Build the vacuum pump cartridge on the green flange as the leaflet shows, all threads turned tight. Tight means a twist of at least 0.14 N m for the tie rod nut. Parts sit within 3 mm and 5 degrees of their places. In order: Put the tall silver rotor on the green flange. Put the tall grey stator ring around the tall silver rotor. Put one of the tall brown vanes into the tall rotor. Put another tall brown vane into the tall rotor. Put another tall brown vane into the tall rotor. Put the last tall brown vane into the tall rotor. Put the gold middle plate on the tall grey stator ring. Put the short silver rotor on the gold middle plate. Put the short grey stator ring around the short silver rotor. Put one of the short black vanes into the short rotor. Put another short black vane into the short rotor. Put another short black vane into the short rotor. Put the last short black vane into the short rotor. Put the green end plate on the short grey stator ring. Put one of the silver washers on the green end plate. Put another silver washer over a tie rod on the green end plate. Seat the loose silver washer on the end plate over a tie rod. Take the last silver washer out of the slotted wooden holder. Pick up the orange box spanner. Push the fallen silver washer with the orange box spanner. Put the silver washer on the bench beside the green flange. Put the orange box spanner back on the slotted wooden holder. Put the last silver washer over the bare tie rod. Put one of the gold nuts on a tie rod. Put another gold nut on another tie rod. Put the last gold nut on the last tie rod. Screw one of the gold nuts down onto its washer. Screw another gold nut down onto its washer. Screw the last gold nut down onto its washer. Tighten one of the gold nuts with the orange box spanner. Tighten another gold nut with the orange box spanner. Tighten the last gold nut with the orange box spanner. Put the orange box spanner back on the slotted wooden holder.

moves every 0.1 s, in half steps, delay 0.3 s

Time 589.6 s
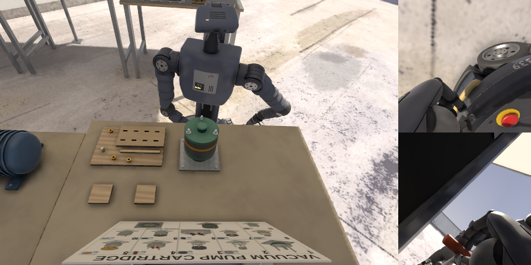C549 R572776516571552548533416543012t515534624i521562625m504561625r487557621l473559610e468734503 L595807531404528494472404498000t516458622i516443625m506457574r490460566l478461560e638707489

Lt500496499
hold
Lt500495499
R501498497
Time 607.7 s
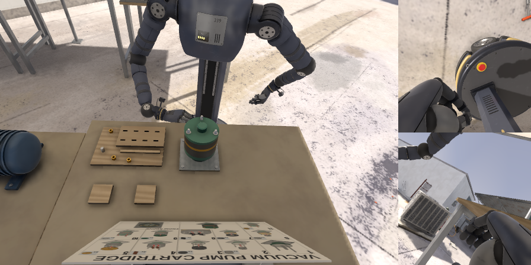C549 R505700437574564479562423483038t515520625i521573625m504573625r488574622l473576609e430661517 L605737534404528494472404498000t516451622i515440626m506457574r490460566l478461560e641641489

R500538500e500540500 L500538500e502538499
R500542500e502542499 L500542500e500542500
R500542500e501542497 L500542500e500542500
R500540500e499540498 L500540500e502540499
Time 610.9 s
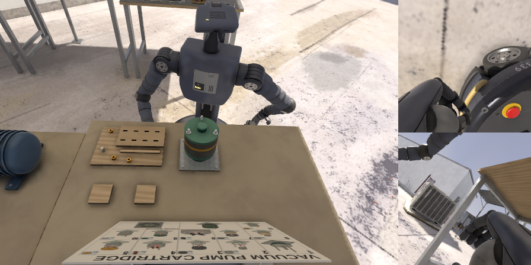C549 R504761437574564479562424483038t515520625i521573625m504573625r488574622l473576609e429722517 L605798534404528494472404498000t516451622i515440626m506457574r490460566l478461560e642702488

R500502500 L500502500
R500512500e500512500 L500510500e500512500
R500526500e500526500 L500526500e502526499
R500538500e500538500 L499540498e500540500
R500548500e503544498 L500548500e495546503
R500552500e506544498 L500550500e493548504
R500544500e503542498 L500544500e497544502
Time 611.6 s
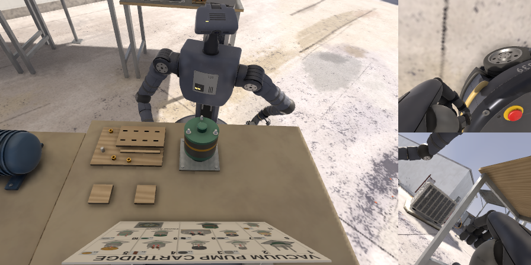C549 R504765437574564479562424483038t515520625i521573625m504573625r488574622l473576609e429728517 L605802534404528494472404498000t516451622i515440626m506457574r490460566l478461560e642707488

R500538500e499540498 L500540500e502540499
R500542500e499542498 L500542500e500542500
R500542500e500542500 L500540500e500540500
R500538500e500540500 L500538500e502538499
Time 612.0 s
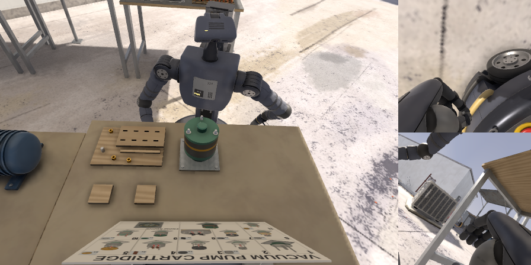C549 R505775437574564479562423483038t515520625i521573625m504573625r488574622l473576609e430737517 L605812534404528494472404498000t516451622i515440626m506457574r490460566l478461560e641717489

R500536500e498540501 L500536500e502538499
R500530500e494538502 L500530500e507534496
R500516500e494524502 L502516499e507518496
hold
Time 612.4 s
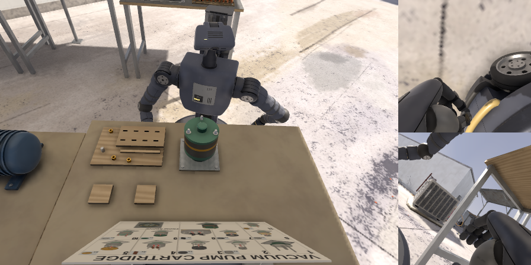C549 R505785437574564479562424483038t515520625i521573625m504573625r488574622l473576609e430746517 L605822534404528494472404498000t516451622i515440626m506457574r490460566l478461560e642726489

hold
hold
hold
L509500477501486497500t499507502
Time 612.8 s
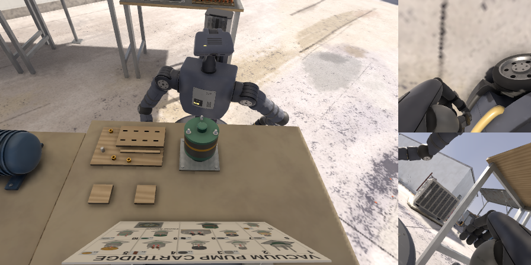C549 R505787437574565479562424483038t515520625i521573625m504573625r488574622l473576609e429749517 L605824534404528494472404498000t516451622i515440626m506457574r490460566l478461560e643728488

L519498453502470496500t499521503i500494500
L527494436504458495500t499521502i500492499
L527490422505448494500i499492500
L524486411505440497500
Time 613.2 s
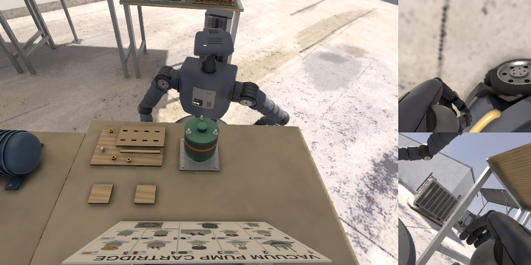C549 R505787437574564479562424483038t515520625i521573625m504573625r488574622l473576609e429749517 L607824529406529484471404494000t516459623i516440626m506457574r490460566l478461560e644727487

L518482406504434499500
L513480404502432503500
L505480405502434506500
L498478405501434509500
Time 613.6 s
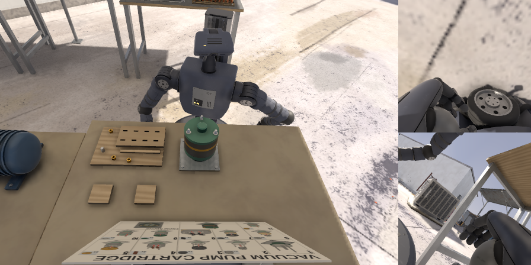C549 R505787437574564479562424483038t515520625i521573625m504573625r488574622l473576609e429749517 L613821508422533447475406478013t515473624i515433626m506457574r490460566l478461560e649720483

L494476405501434512500
L489478409500436514500
L483478410500436517500
L478480411499436520500
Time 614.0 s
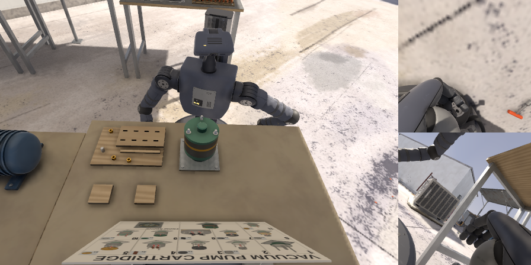C549 R505787437574564479562424483038t515520625i521573625m504573625r488574622l473576609e429749517 L614815483461530413498405468014t515473624i515433626m506457574r490460566l478461560e652714478

L474480411499438523500
L472482415498440526500e497504481
L468484418496440527500e494510480
L465488420496440529500
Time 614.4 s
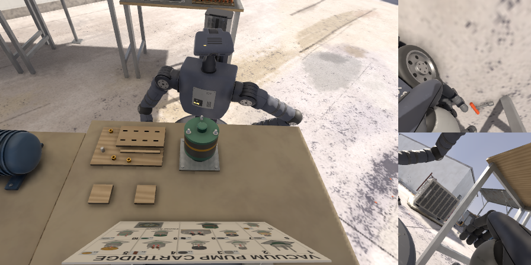C549 R505787437574564479562424483038t515520625i521573625m504573625r488574622l473576609e429749517 L612811466497527404524407473014t515473624i515433626m506457574r490460566l478461560e653712475

L464490423497442531500
L467492426497442531500
L465496427496444534500
L463500431496444537500
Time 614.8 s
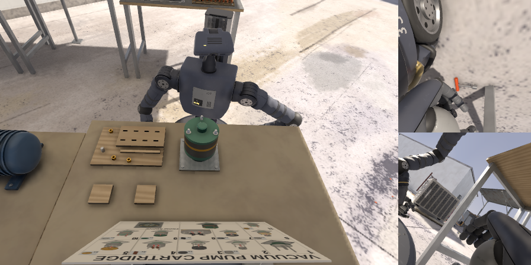C549 R505787437574564479562424483038t515520625i521573625m504573625r488574622l473576609e429749517 L606809448535529411552415493014t515473624i515433626m506457574r490460566l478461560e651715471

L462502434496444537500
L462506437497446538500
L464510440495448539500
L466516443496448541500
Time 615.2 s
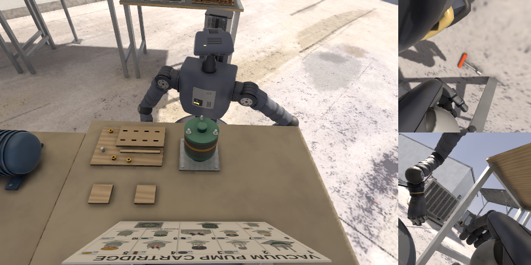C549 R505787437574564479562424483038t515520625i521573625m504573625r488574622l473576609e429749517 L599809433561539431570432522014t515473624i515433626m506457574r490460566l478461560e647721470

L467520448498450543500
L469524451498450543500
L471528454498450543500e475528495
L474534458499452544500
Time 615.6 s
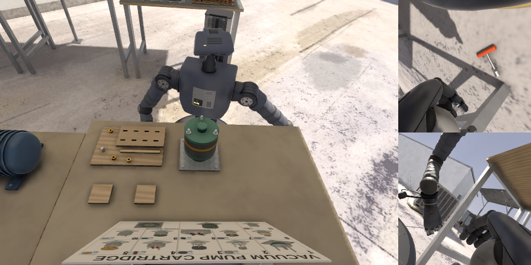C549 R505787437574564479562424483038t515520625i521573625m504573625r488574622l473576609e429749517 L592813422568559457572455553014t515473624i515433626m506457574r490460566l478461560e642729469

L476540461500452546500
L479546466501454548500
L483550471501454548500
L485556474504454548500
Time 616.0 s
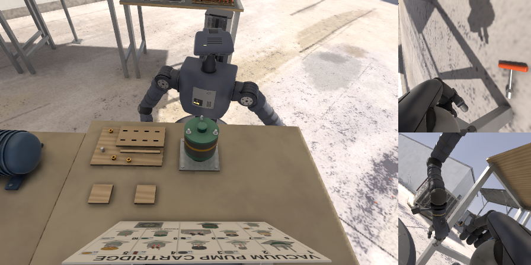C549 R505787437574564479562424483038t515520625i521573625m504573625r488574622l473576609e429749517 L585821413557580481558478579014t515473624i515433626m506457574r490460566l478461560e636735469

L489562476503458547500
L491574480503468537500
L492584484502478525500
L495584486500490514500e448536494
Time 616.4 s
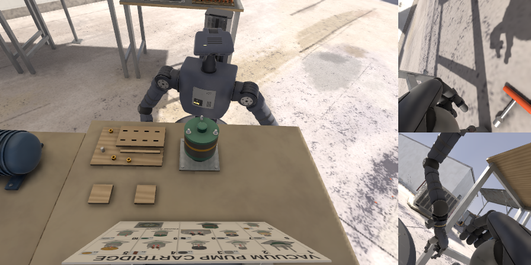C549 R505787437574564479562424483038t515520625i521573625m504573625r488574622l473576609e429749517 L581834408528596497532493594014t515473624i515433626m506457574r490460566l478461560e630741471

L500576493
L502562496500500500500
L502546499
L502524499
